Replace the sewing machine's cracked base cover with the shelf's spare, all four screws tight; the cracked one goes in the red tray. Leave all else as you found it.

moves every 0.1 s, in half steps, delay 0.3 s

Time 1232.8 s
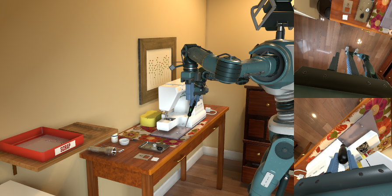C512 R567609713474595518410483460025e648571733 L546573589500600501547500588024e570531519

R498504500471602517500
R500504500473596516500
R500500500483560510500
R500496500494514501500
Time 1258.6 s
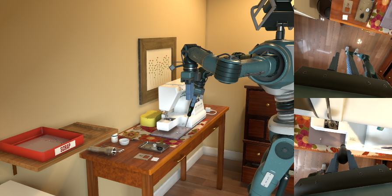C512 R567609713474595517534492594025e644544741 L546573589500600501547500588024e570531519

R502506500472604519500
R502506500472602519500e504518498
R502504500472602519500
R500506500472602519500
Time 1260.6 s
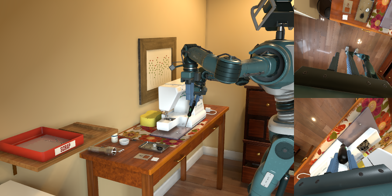C512 R567610713474595517407480469025e649573732 L546573589500600501547500588024e570531519

R498504500473596516500
R500500500483560510500
R500498500494514501500
R500498500509460491500
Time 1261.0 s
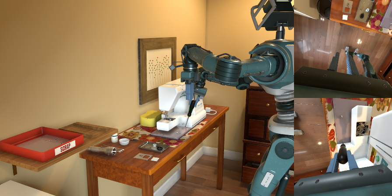C512 R567609713474595518413469538025e649577729 L546573589500600501547500588024e570531519

R502498498521418484500
R502498498524400482500
R502498500526396482500
R502498500526396482500
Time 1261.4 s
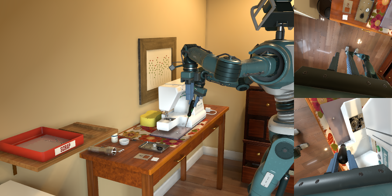C512 R566609713474595517419469550025e649578728 L546573589500600501547500588024e570531519

R502500500526398482500
R500500500526398482500
R500500502526396482500
R500498502526398482500
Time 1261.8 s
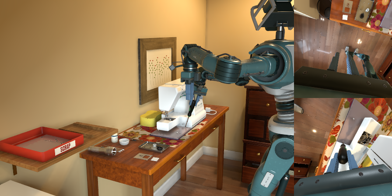C512 R567609713475595517406480474025e648570733 L546573589500600501547500588024e570531519

R502498502526398482500
R500498502527396484500
R500500502524396482500
R500498502526398482500
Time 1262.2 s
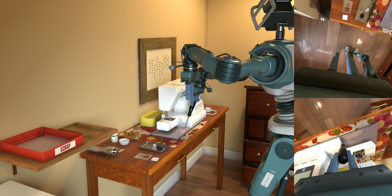C512 R567609713475595517459506409025e648562738 L546573589500600501547500588024e570531519

R500498502526398482500
R498498500526396482500
R498500500526396482500
R500500502526398482500
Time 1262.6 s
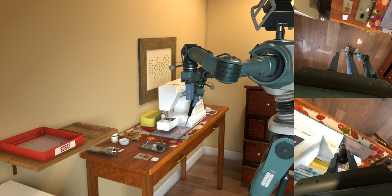C512 R567609713475595517526524406025e647557739 L546573589500600501547500588024e570531519

R500498502526398482500
R498498500526398482500
R498498498526396482500
R498500500526396482500
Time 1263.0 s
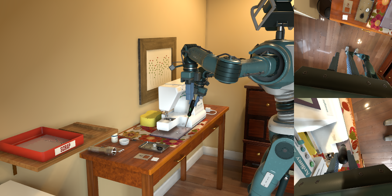C512 R567609714475595517590530468025e646551741 L546573589500600501547500588024e570531519

R498500500526398482500
R498500500526398482500
R498500498526396482500
R500498498526396482500
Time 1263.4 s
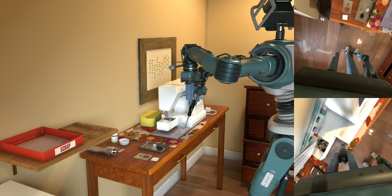C512 R567609714475595517591518537025e645547741 L546573589500600501547500588024e570531519

R500498498526398482500
R500500498528398481500
R500500498527404484500
R500502500515440489500
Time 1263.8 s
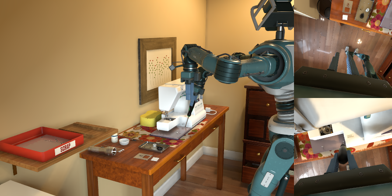C512 R567609713475595517530492595025e644541741 L546573589500600501547500588024e570531519

R498506502506478495500
R498506502
hold
hold
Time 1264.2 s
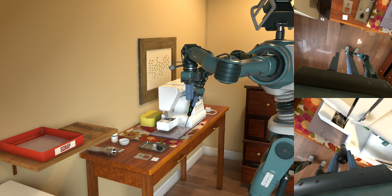C512 R566609713475595517475477594025e643539741 L546573589500600501547500588024e570531519

R500504500489544509500
R500504500477588516500e502512500
R502504502472604519500
R502504502472604519500
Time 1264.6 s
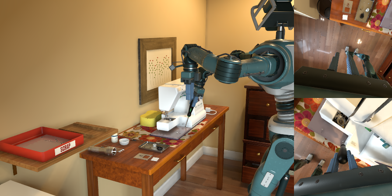C512 R566609713475595517486479597025e643540741 L546573589500600501547500588024e570531519

R502504502472604519500
R500504502472604519500
R502504502472604519500
R502506500472602519500
